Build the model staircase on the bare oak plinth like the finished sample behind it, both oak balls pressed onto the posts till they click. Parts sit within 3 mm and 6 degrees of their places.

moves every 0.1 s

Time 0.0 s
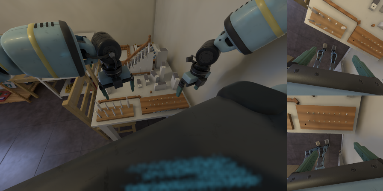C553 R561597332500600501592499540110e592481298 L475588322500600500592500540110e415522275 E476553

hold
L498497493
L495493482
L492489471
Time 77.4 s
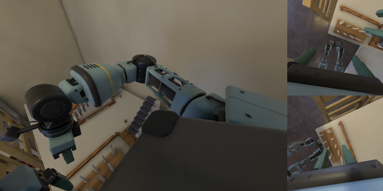C538 R438589285482597486437500578042e503538347 L449578249500600500553500585110e399543197 E443538

B493463521
B492462521
B492463520
B493463520
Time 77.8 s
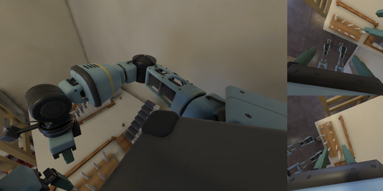C538 R438589285482597486437500578042e503538346 L449578249500600500553500585110e397543196 E443538

B493465520
B493467519
B493469517
B494471515
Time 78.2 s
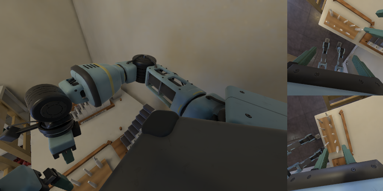C538 R438589285482597486437500578042e503538346 L449578249500600500553500585110e397543196 E443538

B495474514
B496478512
B496481510
B497485508
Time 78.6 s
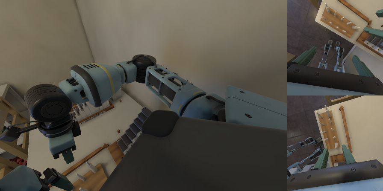C538 R438589285482597485437500578042e503538345 L449578249500600500553500585110e397543196 E443538

B498489506
B498494504
B499499503
B502505509
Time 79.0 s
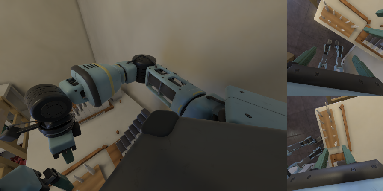C538 R438589285482597485437500578042e503538345 L449578249500600500553500585110e397543196 E443538

B506512521
B509519536
B511525548
B512529556
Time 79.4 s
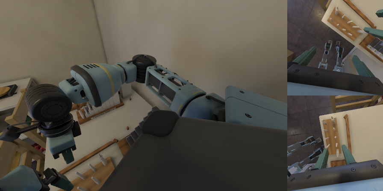C538 R438589284482597485437500578042e503538345 L449578249500600500553500585110e397543196 E443538

B513532560
B513533560
B513531557
B511526550
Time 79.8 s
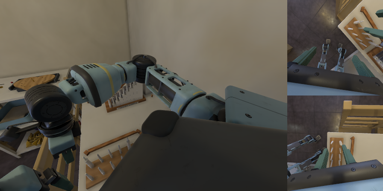C538 R438589285483597486437500578042e503538346 L449578249500600500553500585110e397543196 E443538

B509520539
B506514526
B503506512
B500499502
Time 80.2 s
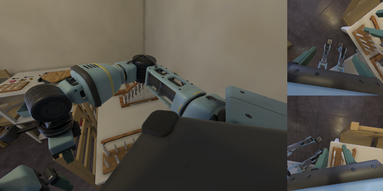C538 R438589285483597486437500578042e503538346 L449578249500600500553500585110e398543197 E443538

B500492497
B500487494
B501482492
B501477491
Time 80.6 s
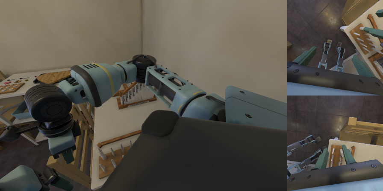C538 R438589285482597486437500578042e503538346 L449578249500600500553500585110e397543196 E443538

B501473490
B501470488
B501467486
B501466486
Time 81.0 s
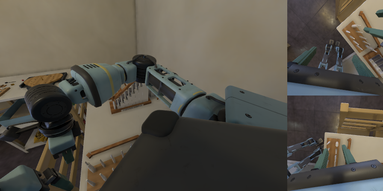C538 R438589285482597486437500578042e505538347 L449578249500600500553500585110e398543199 E443538

B501465486
B501465486
B500466486
B500468487
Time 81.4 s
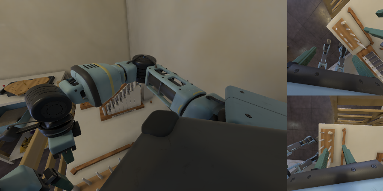C538 R438589285482597485437500578042e503538345 L449578249500600500553500585110e397543196 E443538

B501471488
B501474489
B501478491
B501483493
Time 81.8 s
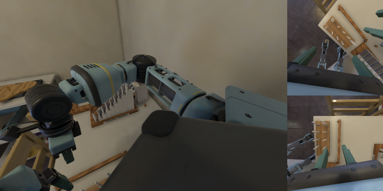C538 R438589285482597485437500578042e504538346 L449578249500600500553500585110e397543197 E443538

B500489496
B500495498
hold
hold
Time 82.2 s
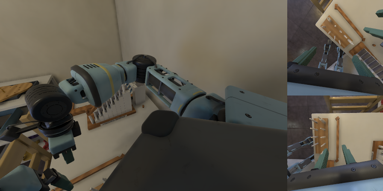C538 R438589285482597485437500578042e503538346 L449578249500600500553500585110e397543196 E443538

hold
hold
R501497501500500500537
R501485504501500499500
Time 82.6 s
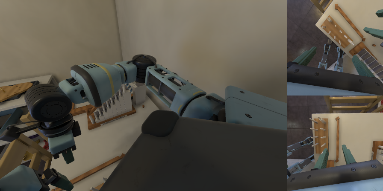C538 R438589285482597486437500578049e503538346 L449578249500600500553500585110e397543196 E443538

R503472510
R507465521502501498500
R512465533502502497500
R515471542502502497500
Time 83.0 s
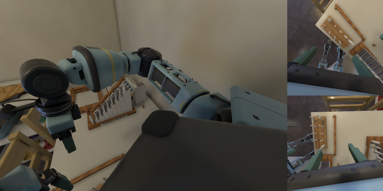C538 R441575293485598488438500578079e509532348 L449578249500600500553500585110e397543196 E443538

R517478547503501497500e531489512
R518484549503501496500
R518487551503501496500
R518490552503501496500
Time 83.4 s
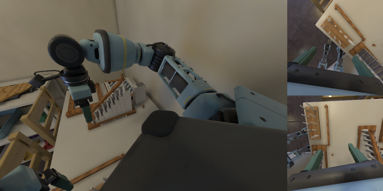C538 R448568312489599491439500579079e522530353 L449578249500600500553500585110e397543196 E443538

R519491552504502496500
R519492552504502496500e522498505
R519492552504502495500e521497504
R519492552504502495500e517498503
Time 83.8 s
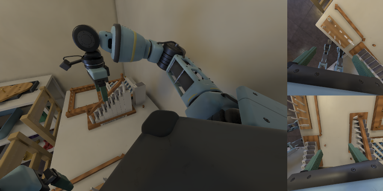C538 R458563338496600497441500581079e532529355 L449578249500600500553500585110e397543196 E443538

R518491552504502496500e515499502
R519492553504502495500e512498501
R519492552504501495500e510492499
R519491551504501495500e507491499
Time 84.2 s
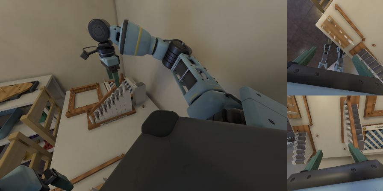C538 R466560358502600501443501582079e538528356 L449578249500600500553500585110e397544196 E443538

R519490552504502496500e506489498
R518490552504502496500e502487497
R519493553504502495500e498491497
R519493552504501496500e493495499
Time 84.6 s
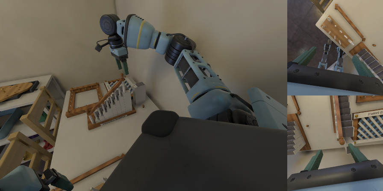C538 R475556380509599505445501584079e539523355 L449578249500600500553500585110e397543196 E443538

R518496552503501496500e491497497
R519506551503502496500e487501499
R519514549504502496500e487505500
R517526543504501496500e489508501
